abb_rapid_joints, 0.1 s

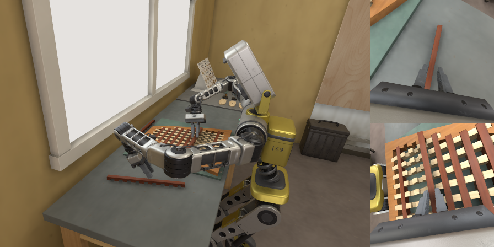R joints 110 56 -117 118 -52 58 -41, 340 -118 55, -21 53 -82, 97 1 -24, 15. L joints 93 50 -95 78 -66 109 -133, 420 291 57, -48 -14 -87, -27 96 0, 25. Torso joints 328. Base. Camera 73 1024 670, 25 -87 -42, -95 -31 8
T_ROB_R: MoveAbsJ [110.4,55.7,-117.3,118.3,-52.2,57.5,-40.9], vmax, fine, tool0;
T_ROB_R: g_MoveTo 15.3;
T_ROB_L: MoveAbsJ [92.6,50.0,-94.8,78.1,-66.3,108.9,-133.2], vmax, fine, tool0;
T_ROB_L: g_MoveTo 25.3;
Set_torso [327.9];
Set_base [0.0,0.0,0.0];

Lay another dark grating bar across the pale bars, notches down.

T_ROB_R: MoveAbsJ [110.8,55.5,-118.0,118.7,-53.5,57.7,-40.0], vmax, fine, tool0;
T_ROB_R: g_MoveTo 0.0;
T_ROB_L: MoveAbsJ [91.7,49.7,-95.0,78.0,-67.0,108.1,-133.9], vmax, fine, tool0;
